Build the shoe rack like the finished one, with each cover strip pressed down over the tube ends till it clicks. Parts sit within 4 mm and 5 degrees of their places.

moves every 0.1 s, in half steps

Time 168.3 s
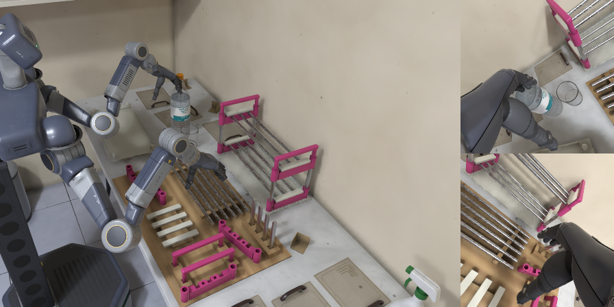C537 R490726506500600500582500557096t515488623i521606624m504606625r487607622l472604602e436726443 L446713623500600500418500442096t515512623i521394624m504394625r487393622l472396602e397712559

R497498501 L497498501
R497494501 L497494501
R497482501e502484501 L497484501e500486500
R497468501e500470500 L497470501e500470500
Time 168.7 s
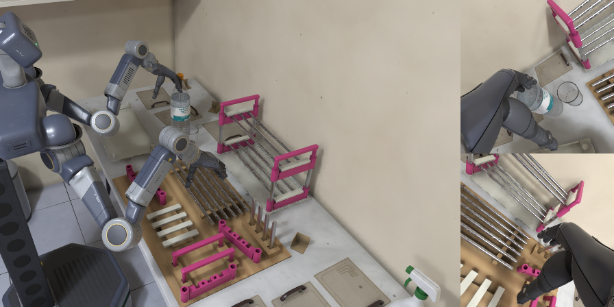C537 R490723506500600500582500557096t515488623i521606624m504606625r487607622l472604602e436725443 L446711623500600500418500442096t515512623i521394624m504394625r487393622l472396602e397711560

R496456500e502458501 L496456500e502458501
R496450500e504456500 L496450500e503454504
R497452501e504458502 L497452501e501456503
R497456501e502458501 L497456501e501458503
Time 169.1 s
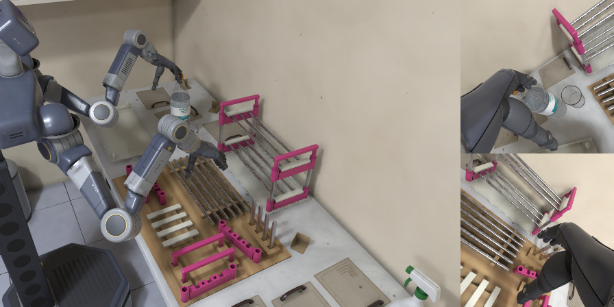C537 R490714506500600500582500557096t515488623i521606624m504606625r487607622l472604602e437715443 L446701623500600500418500442096t515512623i521394624m504394625r487393622l472396602e397701560

R497458501e500460500 L497460501e500460500
R497458501e500460500 L497460501e500460500
R497458501e502460501 L496458500e500460500
R497460501e499462502 L496460500e500462500
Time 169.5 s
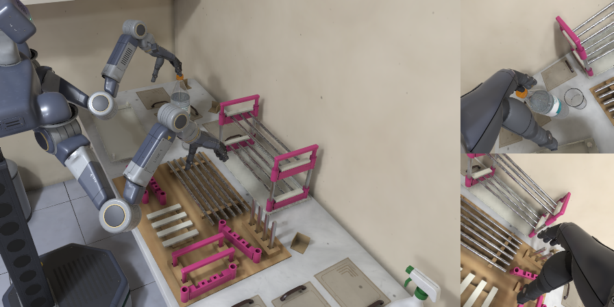C537 R490704506500600500582500557096t515488623i521606624m504606625r487607622l472604602e437706443 L446691623500600500418500442096t515512623i521394624m504394625r487393622l472396602e397692560

R497458501e499460502 L497460501e499460502
R497458501e499458502 L497460501e500458500
R496466500e496464500 L497466501e498464499
R496480500e496478500 L497480501e498478499
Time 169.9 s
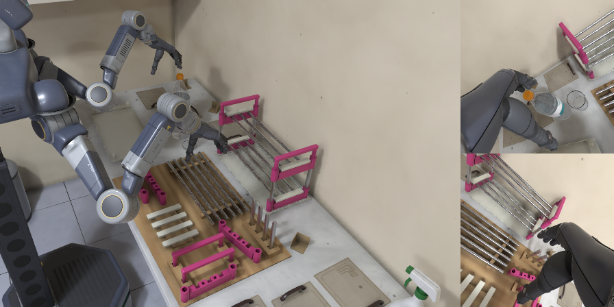C537 R490697506500600500582500557096t515488623i521606624m504606625r487607622l472604602e436698443 L446684623500600500418500442096t515512623i521394624m504394625r487393622l472396602e397684560

hold
hold
hold
L496496500
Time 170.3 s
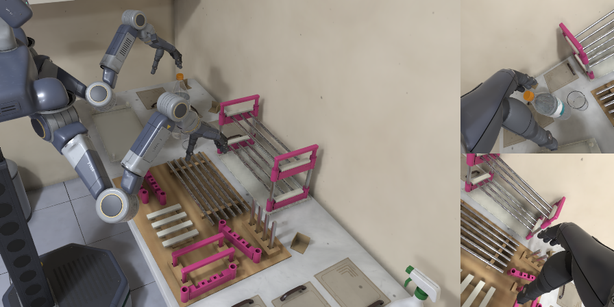C537 R490697506500600500582500557096t515488623i521606624m504606625r487607622l472604602e436697443 L446684623500600500418500442096t515512623i521394624m504394625r487393622l472396602e397683559

hold
hold
Li501500500r500507501l500501501
Li502500500m501500500r500533498l502518507
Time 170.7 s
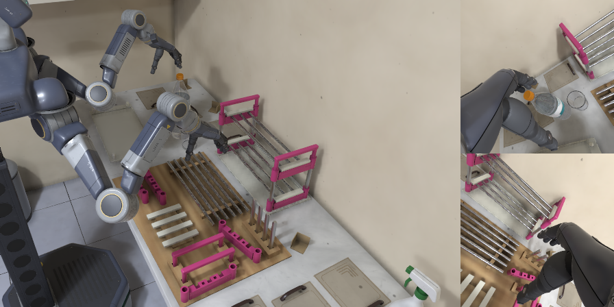C537 R490697506500600500582500557096t515488623i521606624m504606625r487607622l472604602e436697443 L446684623500600500418500442096t515512623i521394624m504394625r488395622l472396602e397683559

Lm502500500r502561474l505549500
Li502500500r502555453l507563474
Lr504531452l505544454
Lr502506471l503515461
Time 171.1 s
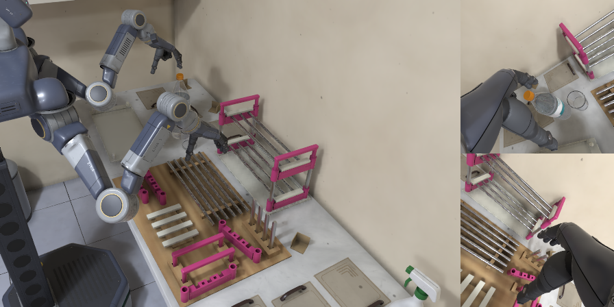C537 R490697506500600500582500557096t515488623i521606624m504606625r487607622l472604602e436697443 L446684623500600500418500442096t515512623i524395624m506394625r490459579l478461581e397683559

Lr500501488l501501482
Lr500500494l501500493
Ll501500496
Ri501500500r500494501l500499500
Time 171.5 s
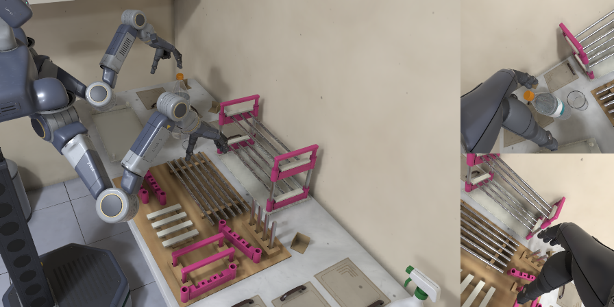C537 R490697506500600500582500557096t515488623i521606624m504606625r487607622l472604602e436697443 L446684623500600500418500442096t515512623i524395624m506394625r490460566l479461560e397683559

Ri502500500m501500500r500467498l502482507
Rm502500500r502438474l505451500
Rm502500500r502445453l507437474
Ri501500500r503469452l505456455
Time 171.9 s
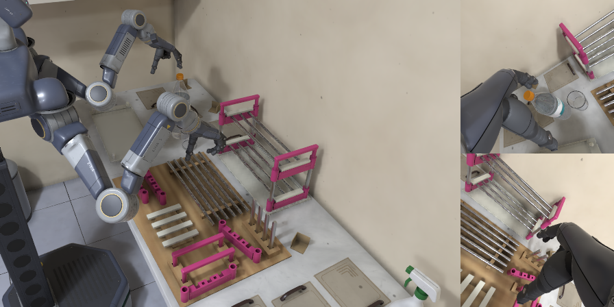C537 R490697506500600500582500557096t515488623i523606624m506606625r489547598l476555602e436697443 L446684623500600500418500442096t515512623i524395624m506394625r490460566l479461560e397683559

Rl503484459
Rl500500480
Rl501500496
Rr501500498l501500498 L497498501
L499496502501500498500
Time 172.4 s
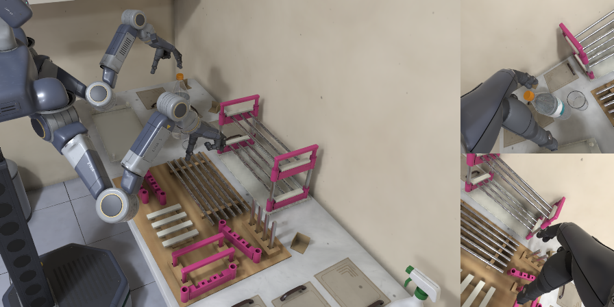C537 R490696506500600500582500557096t515488623i524605624m506606625r490539569l479539561e436697443 L446684623500600500418500442096t515512623i524395624m506394625r490460566l479461560e397683559

Rr500500498 L501490503502498496500
Rr500500498l500500499 L504482502504496493500e500506509
L507474499505496491500e499512515
L508470498506494489500e499510518
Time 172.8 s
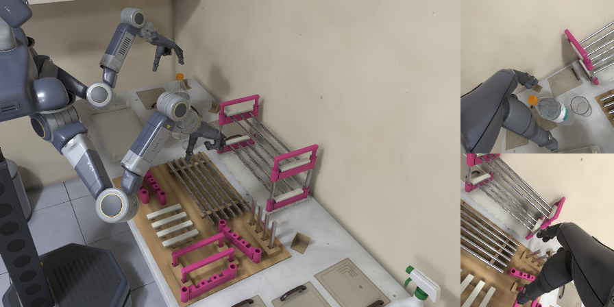C537 R490696506500600500582500557096t515488623i524605624m506606625r490539567l479539560e436697443 L448679623505600504420506440096t515512623i524395624m506394625r490460566l479461560e397684561

Rr500501499 L512466495507494488500e499510518
L515460493509494487500e497516521
L518458487509494484500e497518526
L520458481510496482500e496520528
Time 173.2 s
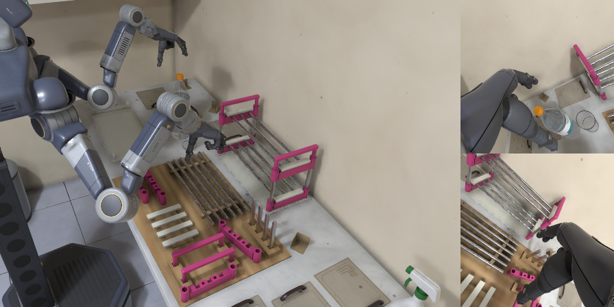C537 R490697506500600500582500557096t515488623i524605624m506606625r490540567l479539560e436697443 L453671621515598511424518438096t515512623i524395624m506394625r490460566l479461560e397687565

L522458476511496481500e494520531
L525462466511498481500e493520533
L527468455508500481500e492522535
L527476446507504483500e491522536
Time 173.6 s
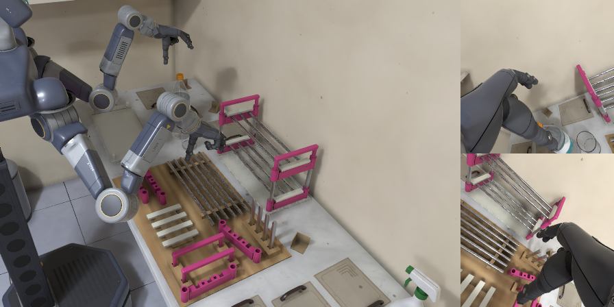C537 R490697506500600500582500557096t515488623i524605624m506606625r490540567l479539560e436697443 L460663613528594518428533439096t515512623i524395624m506394625r490460566l479461560e395692572

L527488437506506485500e489522537
L527502430505506487500e486522538
L525516425503508490500e486522538
L523530421502510492500e486520538
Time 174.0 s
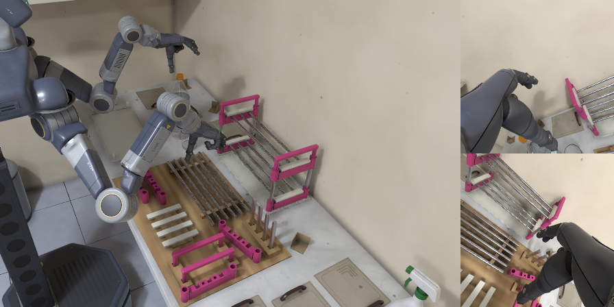C537 R490697506500600500582500557096t515488623i524605624m506606625r490540567l479539560e436697443 L466664599536591520428541443096t515512623i524395624m506394625r490460566l479461560e392697580

L520546418500512496500e483520539
L514562416497512501500e482518538
L507576417495512504500e481518535
L498588421496510507500e482518533
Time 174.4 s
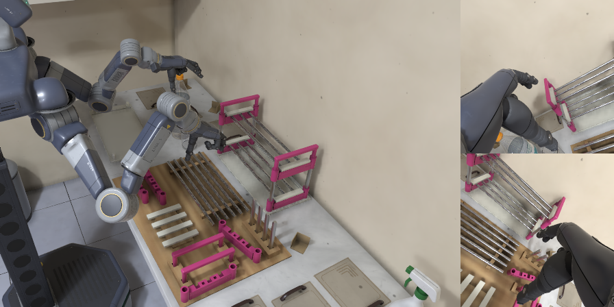C537 R490697506500600500582500557096t515488623i524605624m506606625r490540567l479539560e436697443 L470680579537591516423540450096t515512623i524395624m506394625r490460566l479461560e388701588

L488598425494510511500e480516532
L481606430492510514500e479514530
L473612437491508516500e480514528
R497498501 L465612447491504516500e481514526
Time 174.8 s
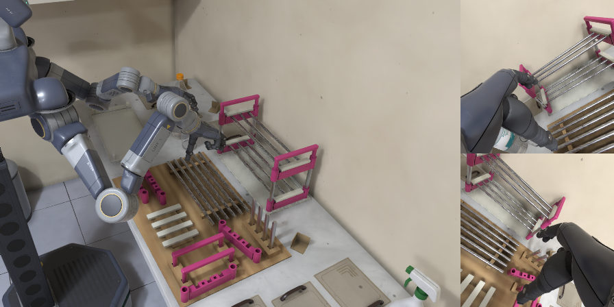C537 R490697506500600500582500557096t515488623i524605624m506606625r490540567l479539560e436697443 L465704564528595509417529453096t515512623i524395624m506394625r490460566l479461560e384705595

L459610455490502518500e482512524
L453606461492502519500e482510520
L449600468494500519500e483508518
L448592474494498519500e487506516
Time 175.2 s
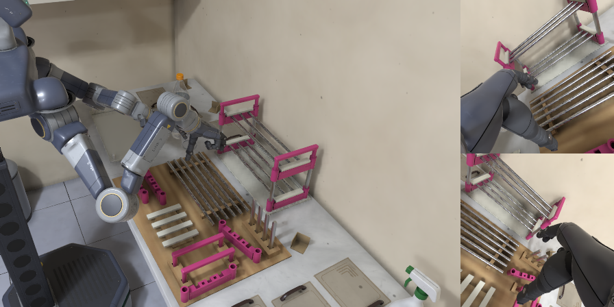C537 R490696506500600500582500557096t515488623i524605624m506606625r490540567l479539560e436696443 L455727555515599504414515452096t515512623i524395624m506394625r490460566l479461560e380707600

L448584478495498518500e488506514
L452572483496498516500e489506512
L457560488495498513500e490506510
L461550492496498511500e491504509
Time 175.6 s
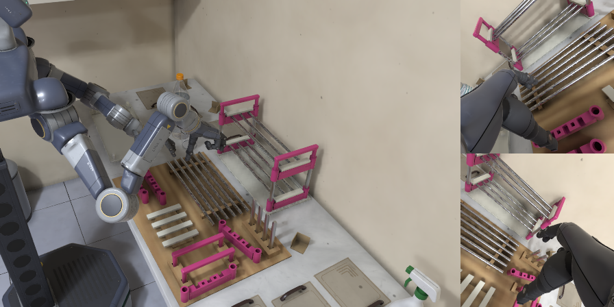C537 R490696506500600500582500557096t515488623i524605624m506606625r490540567l479539560e436697443 L446741552505600501413505450096t515512623i524395624m506394625r490460566l479461560e377709602

L469536494498498508500e494502506
L477524496499498506500e498500504
L485514499
hold
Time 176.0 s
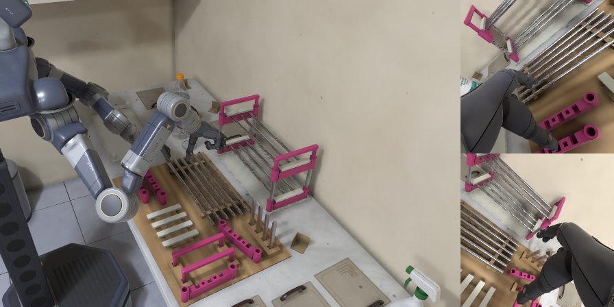C537 R490696506500600500582500557096t515488623i524605624m506606625r490540567l479539560e436697443 L441748551500600500414500449096t515512623i524395624m506394625r490460566l479461560e376709603

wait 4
L496498500
hold
hold
L497498501
hold
R498500499t500504501i500493501m500496500 Lt500496501i500507501m500504500
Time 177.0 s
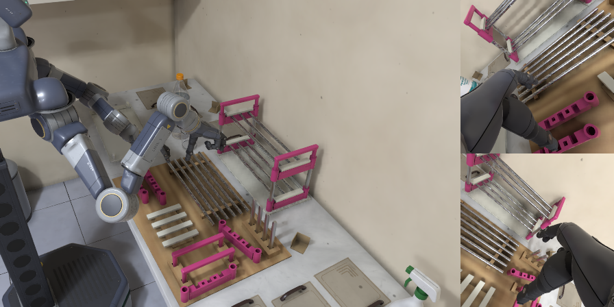C537 R490696506500600500582500557096t515488623i524605624m506606625r490540567l479539560e436697443 L440747551500600500414500449096t515512623i524395624m506394625r490460566l479461560e376709603

R506512494500498500500t500512501i500485501m500488500 L497504501t500488501i500515501m500512500
R516528488t500511501i500486501m500488500 L497510501t500489501i500514501m500512500
R523540483500496500500t500513500i500489500m500488500 L497512501t500487500i500511500m500512500
R527548480500496500500t500512500i500489500m500488500 L497512501t500488500i500511500m500512500
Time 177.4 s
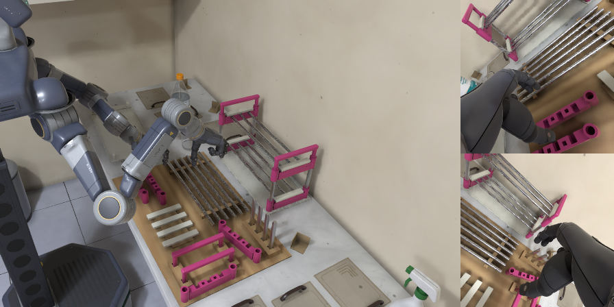C537 R494702503499600500581501559076t515500624i524590626m506593625r490540567l479539560e433700443 L440749551500600500414500449076t515500624i524410626m506407625r490460566l479461560e375710603

R532554479501494498500t500513500i500489500m500488500 L497512501500500500500t500487500i500511500m500512500
R535558478499494497500t500513500i500489500m500488500 L497510501t500487500i500511500m500512500
R536558476498494499500t500511500i500494500m500488500 L497512501t500489500i500506500m500512500
R534560475500494500500t500508500i500495500m500495500e487514502 L497514501t500492500i500505500m500505500
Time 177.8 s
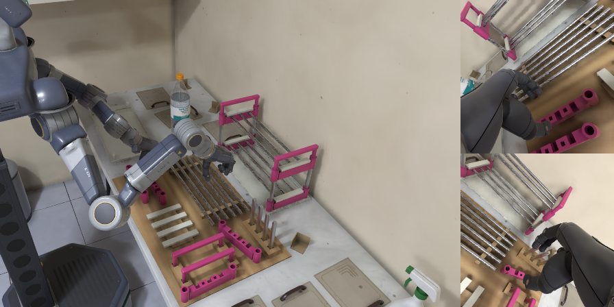C537 R502715498499600500578501562047t515516624i524577626m506578625r490540567l479539560e429705445 L440752551500600500414500449047t515484624i524423626m506422625r490460566l479461560e374711603

R534560475501494498500t500502500i500496500m500495500e487512502 L497516501t500498500i500504500m500505500
R534558475501496498500t500502500 L497518501t500498500
R536558476499496497500t500503499i500497499m500496499r500500499l500500499 L497518501t500497499i500503499m500503499l500500499
R536560476498494499500t500502500i500499500m500499500 L497518501t500498500i500501500m500501500
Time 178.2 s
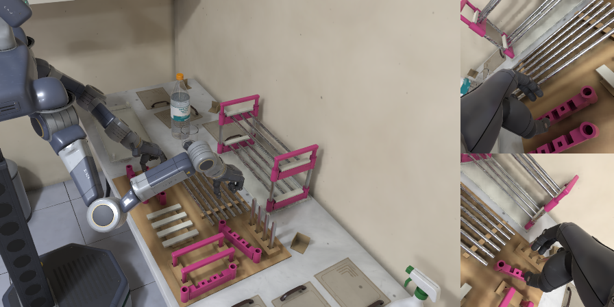C537 R510728493500600500576500565038t515520624i524573625m506573625r490540566l479539560e427708446 L440756551500600500414500449038t515480624i524427625m506427625r490460566l479461560e373712603

R536560476500494500500t500505499i500497499m500497499 L497518501t500495499i500503499m500503499
R536558476501494498500t500500501i500501500m500500501 L497518501t500500501i500499500m501500500
R533560477499494497500t500499500 L497516501t500501500
R530562478499496497500m500501500l500500501 L497512501m500499501
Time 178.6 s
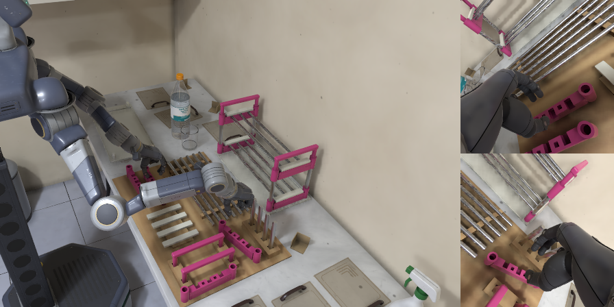C537 R517740488500600500573500569034t515522624i524571625m506572625r490540566l479539559e429709448 L440760551500600500414500449034t515478624i524429625m506428625r490460566l479461559e372714602

R522562485500496500500t500499500e510500510 L497510501t500501500e504498502
R515564490 L497510501
R510562494 L497510501
R505556496 L497508501
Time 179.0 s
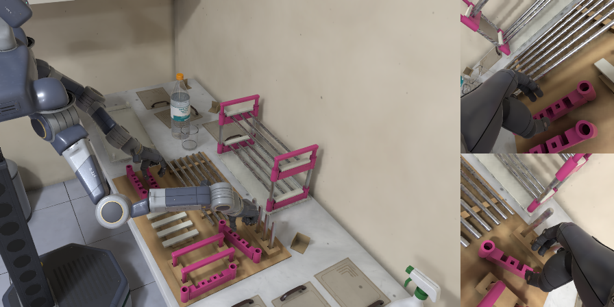C537 R523757485499600500571500570037t515521624i524573625m506572625r490540566l479539560e431710451 L440763551500600500414500449037t515479624i524427625m506427626r490460566l479461559e372714602

R499546497 L496508500
R498534499 L496508500
R497518501 L497506501
hold
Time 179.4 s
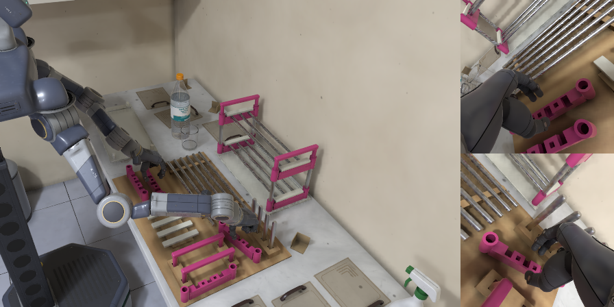C537 R523765485499600500571500570037t515521624i524573625m506572625r490540566l479539560e430712454 L440765551500600500414500449037t515479624i524427625m506427626r490460566l479461559e371715602

hold
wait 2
L497498501
R495494502
hold
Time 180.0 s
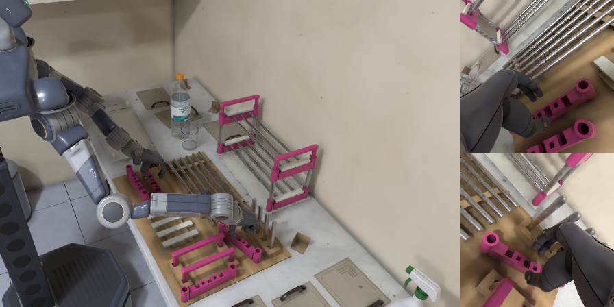C537 R523764485500600500571500570037t515521624i524573625m506572625r490540566l479539560e430712453 L440765551500600500414500449037t515479624i524427625m506427626r490460566l479461559e371715602

hold
hold
R498526499501498498500t500505500i500496500m500496500 L497526501500498500500t500495500i500504500m500506500
R498554499 L497552501
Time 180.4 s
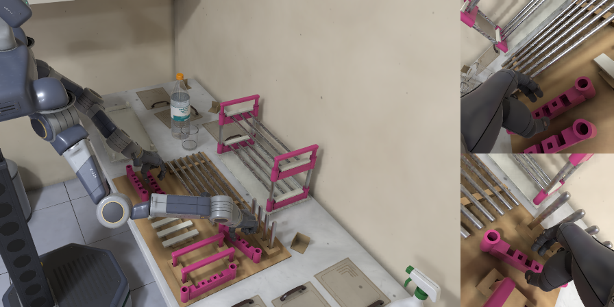C537 R523768484500600500571500571033t515523624i524571625m506571625r490540566l479539560e430712454 L440769551500600500414500448032t515477624i524429625m506430626r490460566l479461559e370715602

R497556501t500505500i500496500m500496500 L496554498t500495500i500504500m500506500
R498538499t500504500i500496500m500496500 L498538499t500496500i500504500m500506500
R497518501t500504500i500496500m500496500 L497520501t500496500i500504500m500506500
Rt500504500i500496500m500496500 Lt500496500i500504500m500506499
